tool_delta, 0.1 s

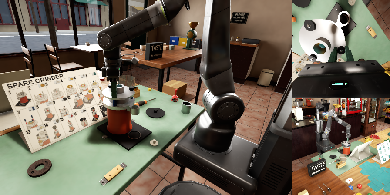R -123 285 625, 0 100 0, 13 0 -99, 24. Base. Camera 515, 2 43 90, 100 -5 0

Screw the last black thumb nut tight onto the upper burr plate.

R499500499500500500515 B500500500
